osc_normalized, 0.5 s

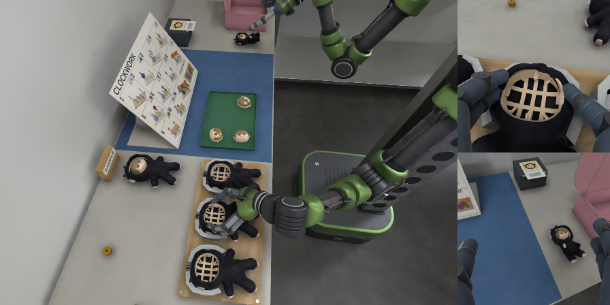R 571 -314 219, 77 -29 -57, -27 -96 13, 126, tips 0 -75 146, 12 74 147, -12 74 147. L 628 451 60, 81 19 -55, 16 -98 -11, 63, tips 0 41 145, 12 -36 146, -12 -43 147. Camera 544 691 775, 9 -53 -84, -99 -14 -1

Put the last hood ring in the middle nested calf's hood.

[0.000, 0.000, 0.000, 0.000, 0.000, 0.000, -1.00, 0.000, 0.000, 0.000, 0.000, 0.000, 0.000, 0.000, 0.000, 0.000, -0.001, -0.002, -0.001, 0.000, 0.000, 0.000, -0.30, 0.000, 0.094, 0.005, 0.000, -0.079, 0.000, 0.000, -0.089, 0.005]
